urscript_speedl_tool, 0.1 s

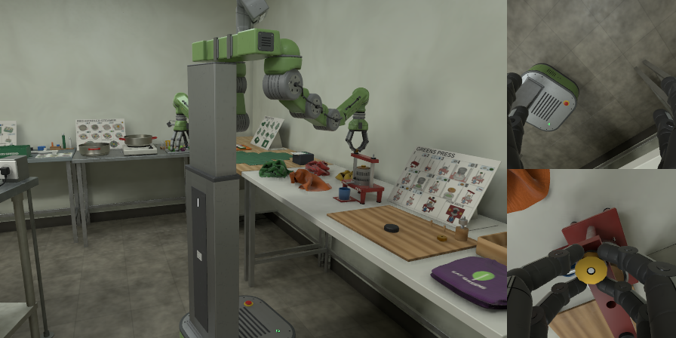R 517 294 1828, -1 100 0, 100 1 -6, 12, tips 18 -14 146, 18 14 146, -18 12 146, -18 -13 146. L -393 329 2039, 0 100 0, 36 0 93, 126, tips 18 74 147, 18 -74 147, -18 -74 147, -18 74 147. Base. Camera 530, 0 22 98, 100 -1 0

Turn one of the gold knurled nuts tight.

speedl(in_tool([-0.006, -0.003, 0.007, -0.01, -0.01, -1.68]), a=5) # right
rq_move(213) # right
set_thumb([-0.003, -0.012, 0.001]) # right
set_index([0.000, 0.000, 0.000]) # right
set_middle([0.000, 0.000, 0.000]) # right
set_ring([0.000, -0.016, 0.000]) # right
speedl(in_tool([0.000, 0.000, 0.000, 0.00, 0.00, 0.00]), a=5) # left
rq_move(0) # left
set_thumb([0.000, 0.000, 0.000]) # left
set_index([0.000, 0.000, 0.000]) # left
set_middle([0.000, 0.000, 0.000]) # left
set_ring([0.000, 0.000, 0.000]) # left
set_base([0.000, 0.000, 0.00])
